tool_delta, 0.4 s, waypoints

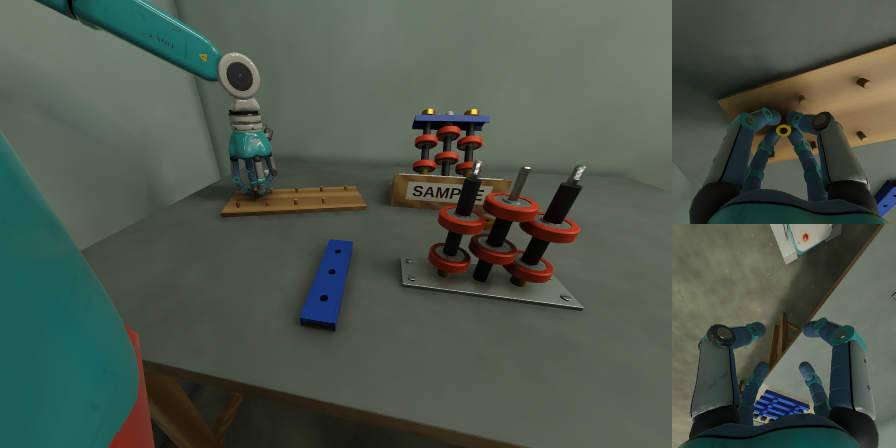R 399 -3 -87, 0 100 0, 42 0 91, 57, tips 0 -35 123, 35 0 123, 0 35 123, -35 0 123. L -178 186 481, -1 100 0, 83 1 56, 15, tips 0 13 123, 14 0 124, 0 -15 123, -14 0 123. Base. Head 44 30. Camera 215, 0 50 87, 100 0 0

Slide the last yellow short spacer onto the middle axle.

R500500500500500500501t500500500i500500500m500500500r500500500 L499500488500500500485t500490495i484500492m500515493r516500493 B500500500
